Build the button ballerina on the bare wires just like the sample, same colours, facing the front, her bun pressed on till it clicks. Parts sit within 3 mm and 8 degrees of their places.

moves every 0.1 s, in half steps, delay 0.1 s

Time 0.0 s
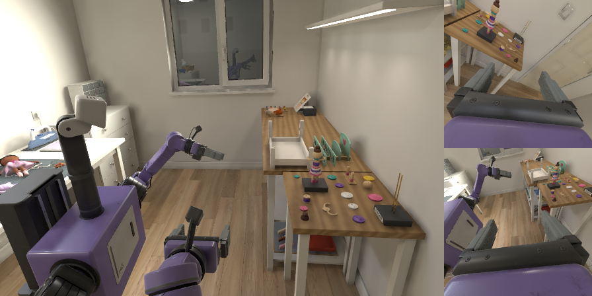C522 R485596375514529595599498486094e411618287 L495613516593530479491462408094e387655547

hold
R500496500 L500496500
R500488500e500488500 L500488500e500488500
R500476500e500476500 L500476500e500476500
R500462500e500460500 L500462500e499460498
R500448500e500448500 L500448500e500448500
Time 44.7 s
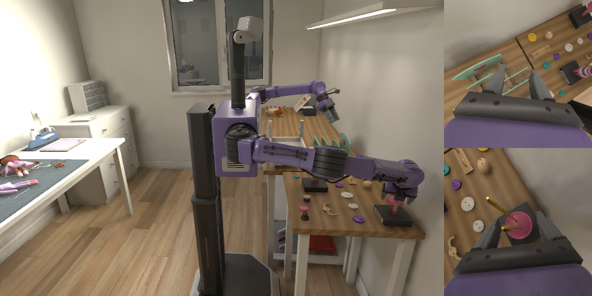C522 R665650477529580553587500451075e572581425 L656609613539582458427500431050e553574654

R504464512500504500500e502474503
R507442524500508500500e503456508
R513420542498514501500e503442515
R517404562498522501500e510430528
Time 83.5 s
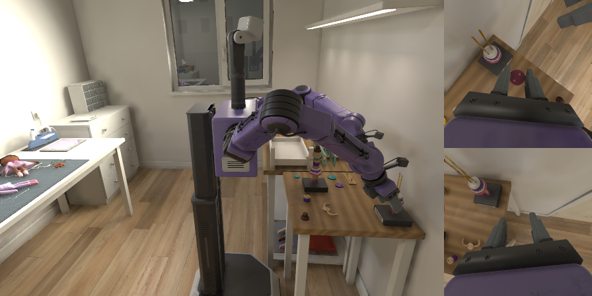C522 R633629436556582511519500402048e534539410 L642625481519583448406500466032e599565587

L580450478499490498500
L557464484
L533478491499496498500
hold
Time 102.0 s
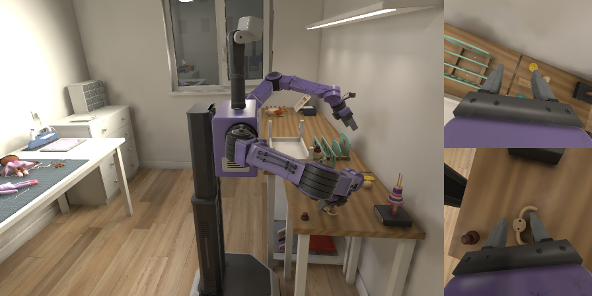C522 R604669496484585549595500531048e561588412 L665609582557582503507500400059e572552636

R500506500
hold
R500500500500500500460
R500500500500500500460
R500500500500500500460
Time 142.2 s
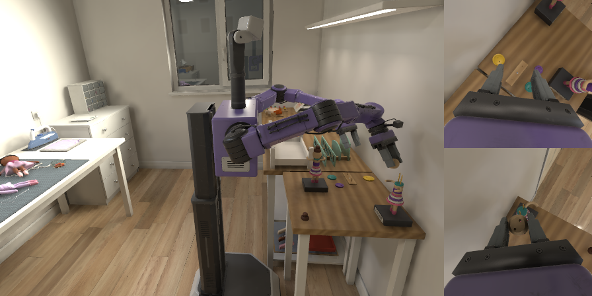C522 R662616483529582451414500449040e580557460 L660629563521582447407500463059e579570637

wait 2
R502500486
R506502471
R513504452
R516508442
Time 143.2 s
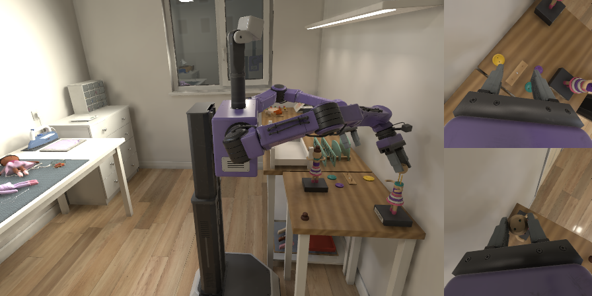C522 R665618474529582451414500449040e580558455 L660629563521582447407500463059e579570637

R500508500
hold
hold
hold
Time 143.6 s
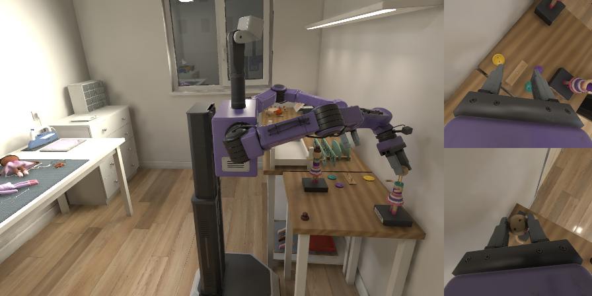C522 R665619473530582450414500449040e580559455 L660629563521582447407500463059e579570637

hold
R500510500
R500524500
R500540500
R500550500
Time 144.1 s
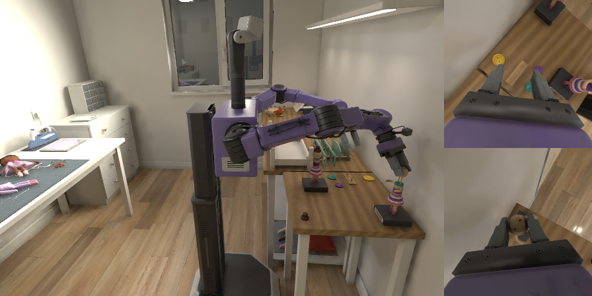C522 R665621473530582450414500449040e580560455 L660629563521582447407500463059e579570637

R500544500
R500530500
R498516501
hold
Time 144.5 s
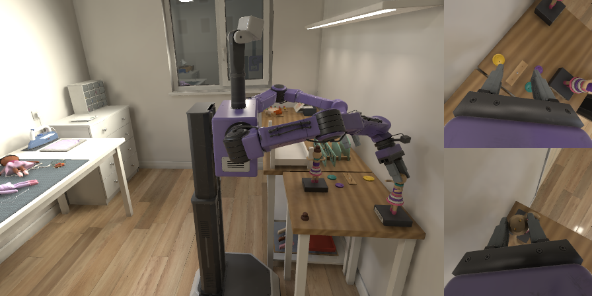C522 R665628473530582450414500449040e581563455 L660629563521582447407500463059e579570637

hold
hold
R500500500501500502519
hold
hold
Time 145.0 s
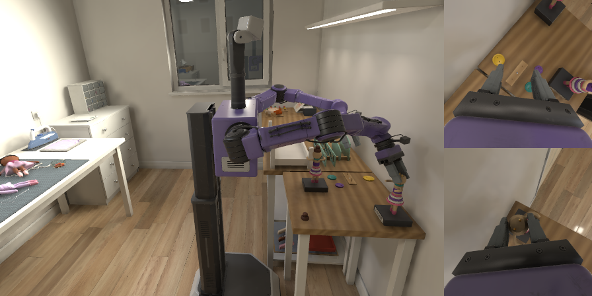C522 R665628473529582450414500449041e581563455 L660629563521582447407500463059e579570637

hold
R499498498
R499488498
R496476501
R484464509
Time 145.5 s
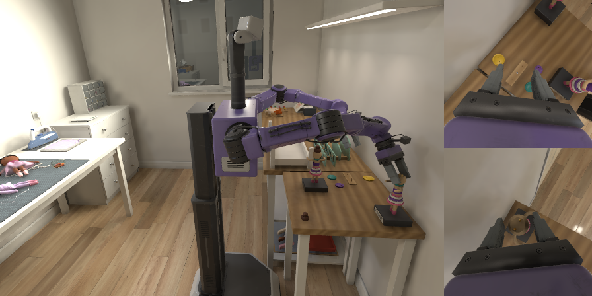C522 R665628473529582451414500449059e581563455 L660629563521582447407500463059e579570637

R467460519
R439470531
R413486539
R391510540
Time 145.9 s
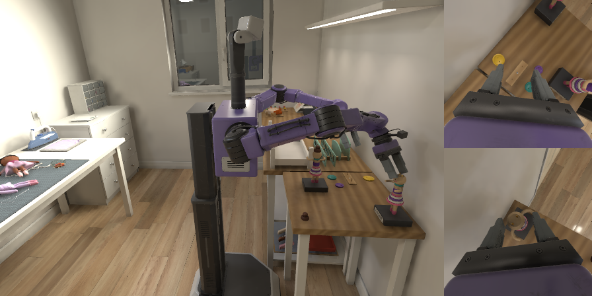C522 R661623476529582451414500449059e580559453 L660629563521582447407500463059e579570637

R378530535501502502489
R368548524e478476459
R364558515502502503491
R362564509
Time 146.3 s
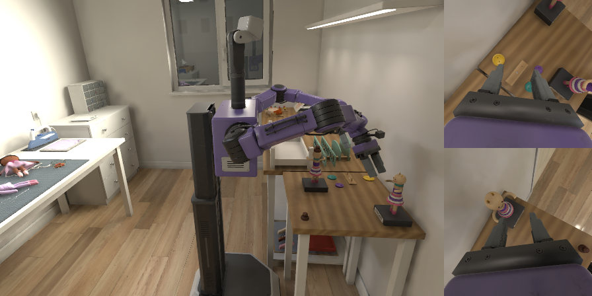C522 R644625482529582451414501449048e576553447 L660629563521582447407500463059e579570637

R361564505
R361566505
R362566502
R362568502502500503500
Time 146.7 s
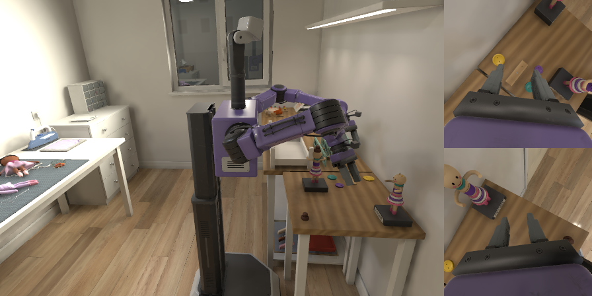C522 R622635483529583452414500449039e574553441 L660629563521582447407500463059e579570637

R364568501
R364570501
R366568501501502502500
R376562501
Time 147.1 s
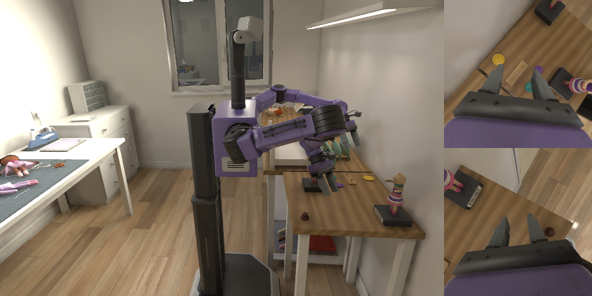C522 R601646483528583452414500449039e575556439 L660629563521582447407500463059e579570637

R391556501
R415542501501500502500
R441530500
R466516500
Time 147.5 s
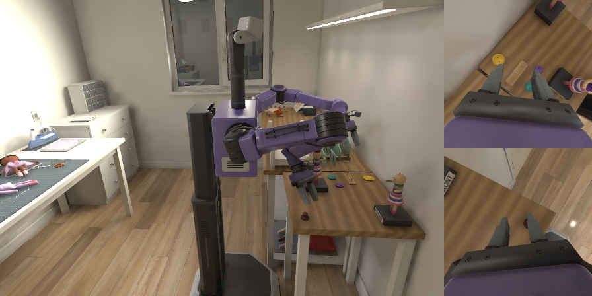C522 R583655483528583452414500449039e577562441 L660629563521582447407500463059e579570637

hold
hold
hold
hold
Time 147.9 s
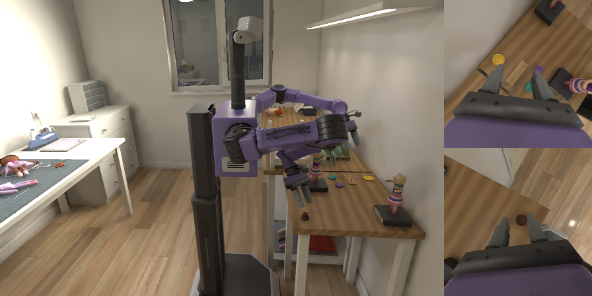C522 R579657483528584453414500449039e578563442 L660629563521582447407500463059e579570637

R501516492
R502532486
R503548480
R503552480
R502544486
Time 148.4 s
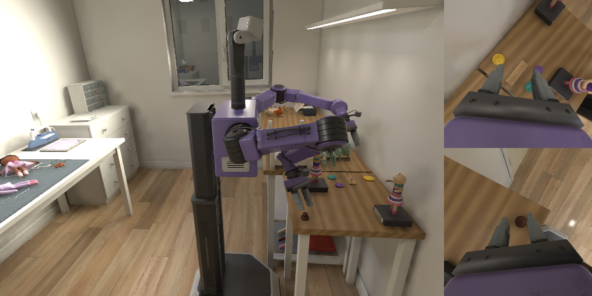C522 R579661482528584453414500449039e578566441 L660629563521582447407500463059e579570637

R501532492
R500518497
hold
hold
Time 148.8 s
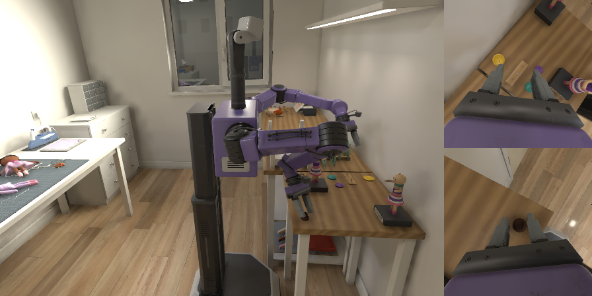C522 R579667480528584453414500449039e579570441 L660629563521582447407500463059e579570637

R500500500500500500461
hold
hold
hold
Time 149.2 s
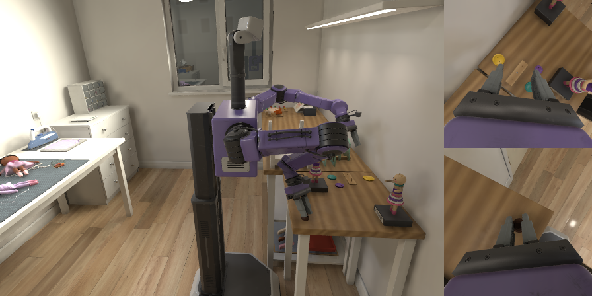C522 R579667480528584453414500449020e579570441 L660629563521582447407500463059e579570637

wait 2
R503490500 L497500492497500502500
R508478504502498499500 L492502486495502506500
R522456511503494493500 L485504472490502514500
R538436520502490489500 L476506458486502522500
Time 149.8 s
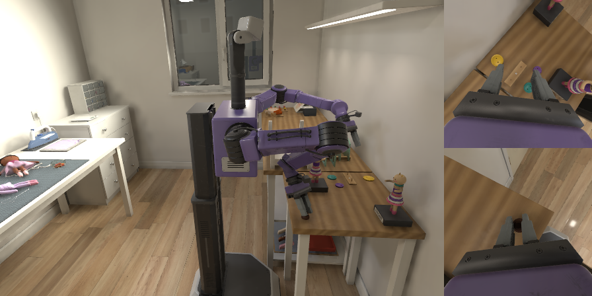C522 R580666480528584453414500449020e579569441 L660629562519582445407498463059e579570637

R558414530503484483500e483430500 L467508443481504528500
R573398537505478479500 L460510433478506535500
R583388542506474477500 L457510428478506538500
R588384545507472475500 L453510426477506541500
